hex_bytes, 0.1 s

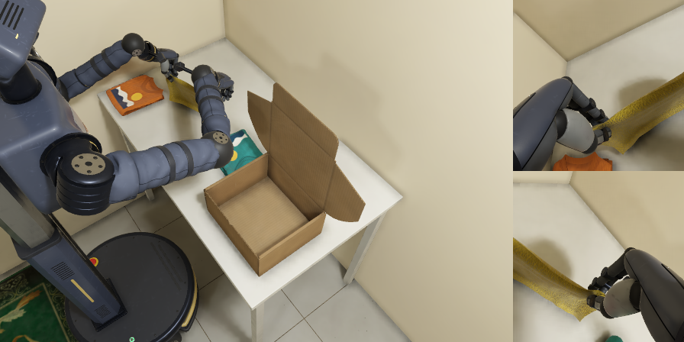R -143 1032 1075, -8 99 7, 46 -3 89, 2, tips 15 34 125, 21 51 126, 4 51 125, -13 47 122, -28 49 110. L -306 1031 1181, 10 99 -4, -61 3 -79, 2, tips 16 -29 124, 20 -46 124, 4 -46 125, -12 -47 122, -27 -49 109. Base. Camera 1933, 0 81 59, 100 0 0

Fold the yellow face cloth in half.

800800800800800800FFF800800800800800800800800800800800800800800800800800800800800800FFF800800800800800800800800800800800800800800800800800800
